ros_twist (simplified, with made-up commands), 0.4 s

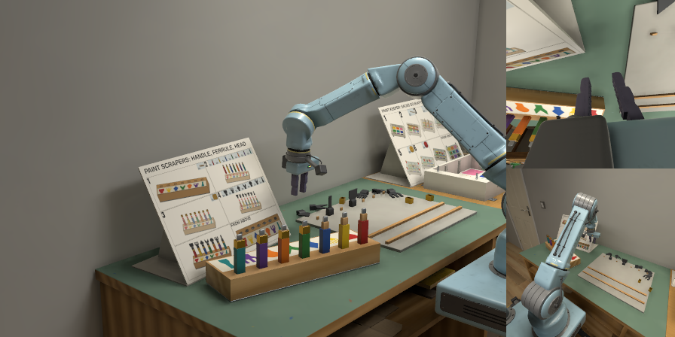R 637 183 983, 7 1 -100, 7 -100 0, 29. Base. Camera -519 1579 1526, 66 -70 -26, -73 -69 0

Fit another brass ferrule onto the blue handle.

twist: {linear: {x: 0.091, y: -0.260, z: -0.054}, angular: {x: 0.00, y: -0.02, z: 0.32}}
gripper: {position: 0.029}
cmd_vel: {linear: {x: 0.000, y: 0.000}, angular: {z: 0.000}}
